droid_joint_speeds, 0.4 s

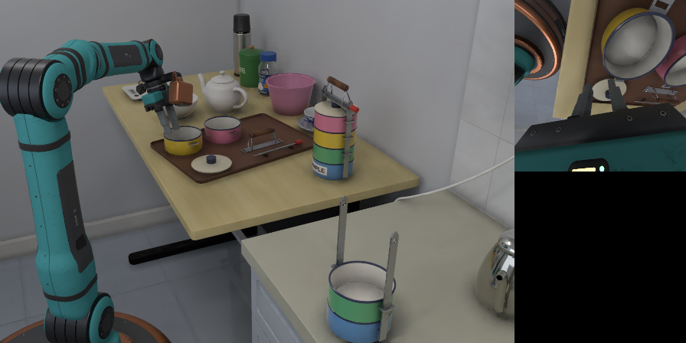R joints -66 -5 108 -19 83 109, 338 450 92, 25 -21 -94, 64 77 0, 29. Base. Camera 286 -1158 753, 17 87 -45, 98 -20 -1

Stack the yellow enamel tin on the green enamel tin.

[-0.06, 0.04, -0.03, 0.00, 0.00, 0.06, 0.74, 0.000, 0.000, 0.000]
